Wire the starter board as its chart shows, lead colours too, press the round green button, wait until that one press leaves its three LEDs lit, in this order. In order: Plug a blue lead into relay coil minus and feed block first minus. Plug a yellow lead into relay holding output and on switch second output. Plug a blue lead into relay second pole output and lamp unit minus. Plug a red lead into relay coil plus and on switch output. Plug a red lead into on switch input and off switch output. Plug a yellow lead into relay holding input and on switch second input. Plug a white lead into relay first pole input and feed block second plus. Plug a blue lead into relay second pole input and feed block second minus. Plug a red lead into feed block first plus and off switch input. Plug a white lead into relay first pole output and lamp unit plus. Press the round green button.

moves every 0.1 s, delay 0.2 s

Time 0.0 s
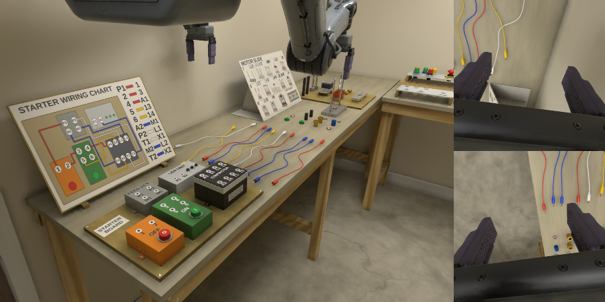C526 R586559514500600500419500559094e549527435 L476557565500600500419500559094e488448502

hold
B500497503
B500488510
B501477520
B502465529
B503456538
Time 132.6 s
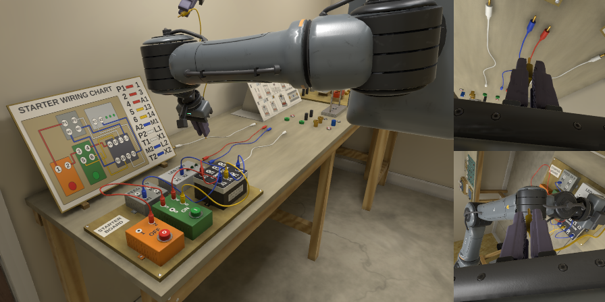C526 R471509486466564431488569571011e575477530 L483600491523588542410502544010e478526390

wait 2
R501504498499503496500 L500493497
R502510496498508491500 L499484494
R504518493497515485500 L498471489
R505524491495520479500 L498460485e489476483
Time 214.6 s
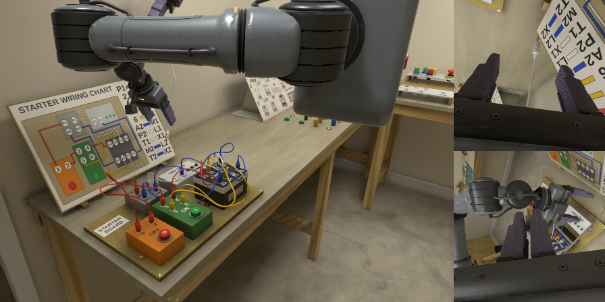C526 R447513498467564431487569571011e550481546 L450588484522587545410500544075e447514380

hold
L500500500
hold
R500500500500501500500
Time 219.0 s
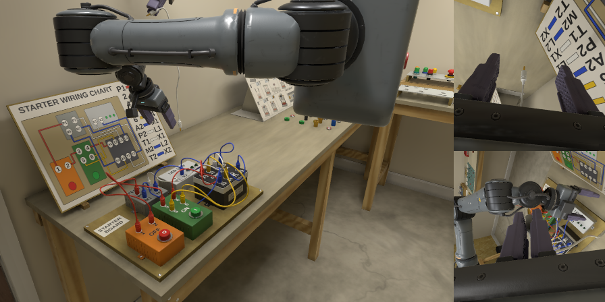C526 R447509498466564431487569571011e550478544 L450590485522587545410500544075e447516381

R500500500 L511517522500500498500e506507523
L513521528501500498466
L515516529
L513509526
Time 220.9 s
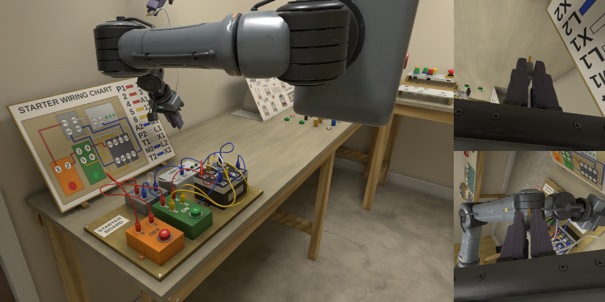C526 R447509498466564431487569571011e550478544 L460599504525586545410502544010e454522401

R502521501496516483500 L497468491
R503527502494523476500 L497458487e492475484
R504531502493526473500 L495455480e490472477
R505534502494528472500 L494458474
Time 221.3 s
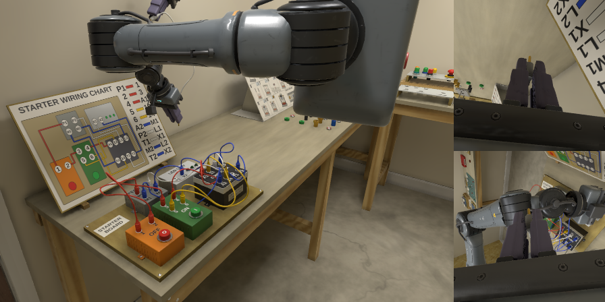C526 R447514498467567434508572569011e549480545 L459591502524586546410502544010e452518397

R504535502494530471500 L492470463500500500500
R504534502494531472500 L490483453
R505534502494532473500 L487492445
R505534503495532474500 L486495442500501501500
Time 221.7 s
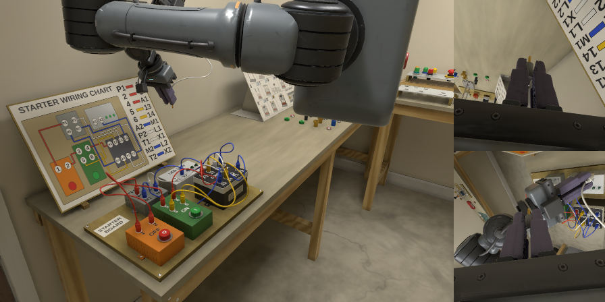C526 R449530499471576441570559541011e546488546 L456573487524586546410501544010e447508378

R504534503495533475500e494512501 L486497440e501496442
R504534502496533476500 L486498441
R504531502497531478500 L487498444499500500500
R504528502497528481500 L488498448
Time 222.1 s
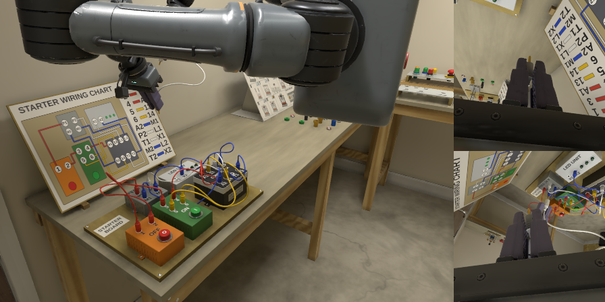C526 R451546500474582449596527494011e543495547 L450570461523586546410500544010e447507353

R502519502498520486500 L491499461499500501500
R501511501499512492500 L494500475
R500504501499505497500 L497499489
hold
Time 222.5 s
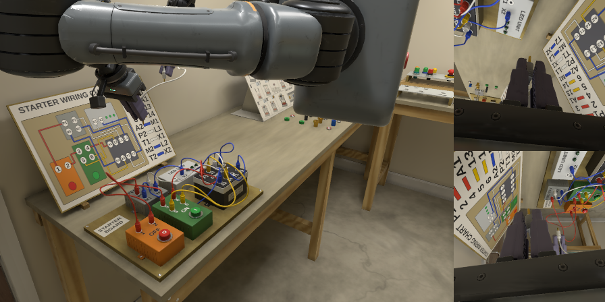C526 R453556501478587455591502459011e541499547 L445570441522586545410500544010e450507337

R500500501500500500500
hold
B499501499
B494504495
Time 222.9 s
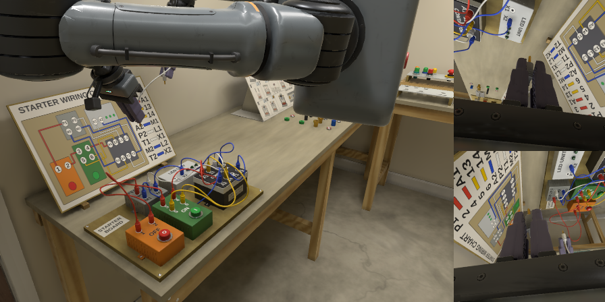C526 R453557501478587455590500457011e541499547 L445569440522587545410500544010e451507337

B486511486
B476519476
R501501498 L501501498 B467526467
B460532460
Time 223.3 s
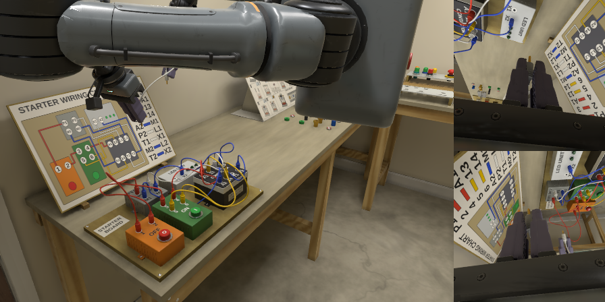C526 R456557501478587455589500455011e545499544 L447569439523587545411500546010e451507336

B455537455
R500500499 B452539452
B452539452
B454538454
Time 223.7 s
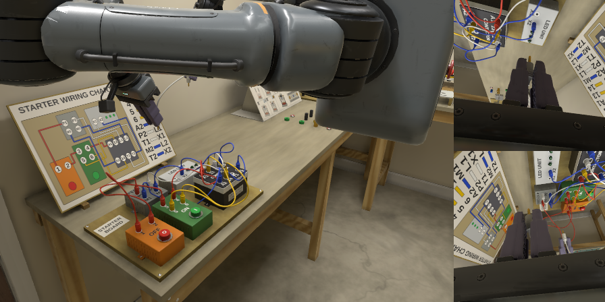C526 R475557493472587458583500445011e569499526 L459569433528587541417500556010e451507330

B458535457
B464529463
B471522471
B480515480
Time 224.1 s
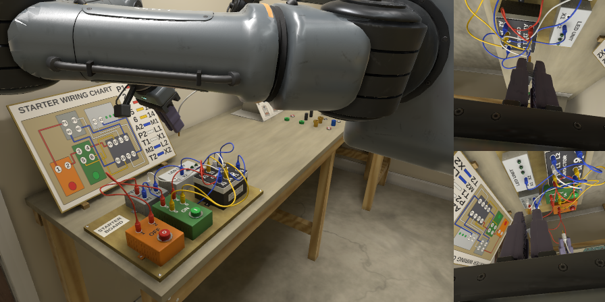C526 R500557479466587463573500432011e600499495 L475570422534587536427500568010e450507322

B490508490
hold
hold
hold
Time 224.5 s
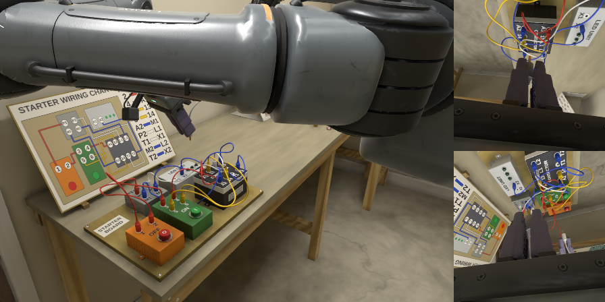C526 R508557473464587465570500428011e606499487 L479570418536587535431500572010e449507320

hold
hold
hold
R500503494500504500500 L497501505500499500500
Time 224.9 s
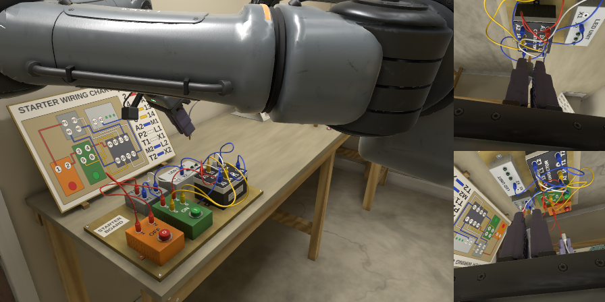C526 R507557474464587465570500429011e606499487 L479570419536587535430500572010e449507321

R500508487500510500500 L494502512
R500515477500518500500 L489503521500497500500
R499519469500524500500 L485505528500496500500
R499522463500527501500 L483506532500495500500
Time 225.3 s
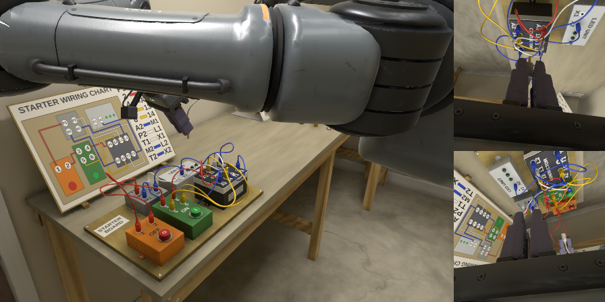C526 R507559470461587469562500421011e608501488 L477570423536587535430500571010e449507323

R500524462500529501500 L481506535500495500500
R501526464499530500500e486511498 L482511533500495501500
R500528469499528500500e476508496 L484519529501495501500
R500533475500525500500 L488532523501496500500
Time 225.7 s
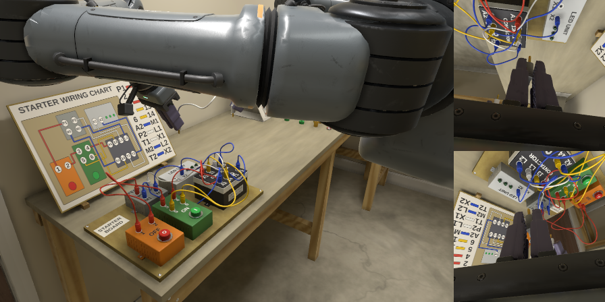C526 R507570454451587488524500403011e610509489 L469573437533587537425501566010e451508335

R500537482500522500500 L491545516500496500500e504518517
R500539487500519500500 L494552511500496500500
R500539490500516500500 L496553508
R500537494500511500500 L497549504500498501500
